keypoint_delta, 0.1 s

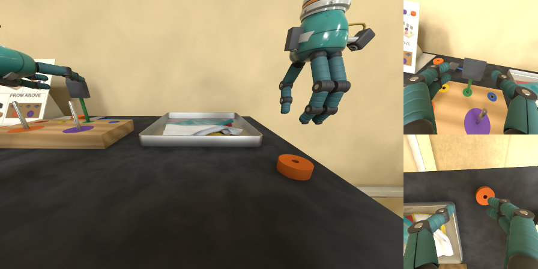R 188 46 264, -1 100 1, 0 1 -100, 61, tips 0 -39 146, 12 39 147, -12 39 147. L -387 -14 395, -6 23 97, 99 -9 9, 76, tips 0 47 146, 12 -46 147, -12 -46 147. Base. Head 0 20. Camera 157, 0 34 94, 100 0 0

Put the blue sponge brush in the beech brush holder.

R500500500t500500500i500500500m500500500 L505476496489509503485526484t500500500i500500500m500500500 B500500500
